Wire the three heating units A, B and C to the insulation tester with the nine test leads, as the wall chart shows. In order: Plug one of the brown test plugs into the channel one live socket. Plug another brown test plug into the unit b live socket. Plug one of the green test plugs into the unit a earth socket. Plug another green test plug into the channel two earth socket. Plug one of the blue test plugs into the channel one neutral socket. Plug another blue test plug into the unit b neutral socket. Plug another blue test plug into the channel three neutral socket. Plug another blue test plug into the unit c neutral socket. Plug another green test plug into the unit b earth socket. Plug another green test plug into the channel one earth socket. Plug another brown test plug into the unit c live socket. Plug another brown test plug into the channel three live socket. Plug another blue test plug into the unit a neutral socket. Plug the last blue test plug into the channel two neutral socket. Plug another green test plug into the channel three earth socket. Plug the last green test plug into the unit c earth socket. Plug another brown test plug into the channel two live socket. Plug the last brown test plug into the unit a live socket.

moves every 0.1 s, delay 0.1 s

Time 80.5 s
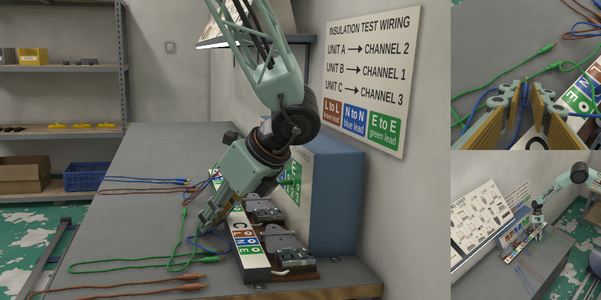C514 R490590456454579541566500575021e465435377

hold
R500502499499500500490
R500503499500500500490
R500503500500500500490
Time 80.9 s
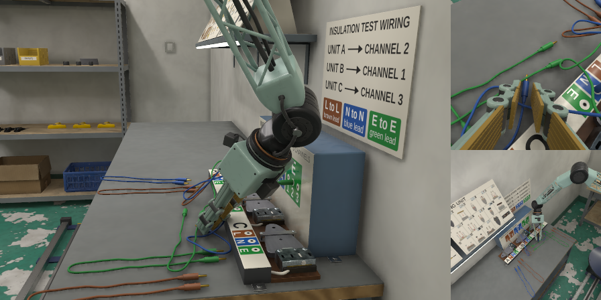C514 R490591456454579541566500575016e465435377

R500501500500501500494
R500501500499500500494
R500501500500500500494
hold
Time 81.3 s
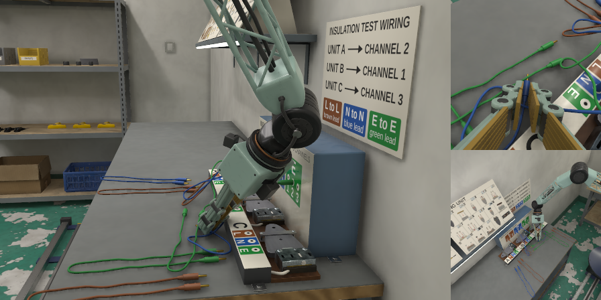C514 R490591455454579541566500575010e465436377

hold
R504493496499500499500
R507484492497499498500
R503473491492498491500
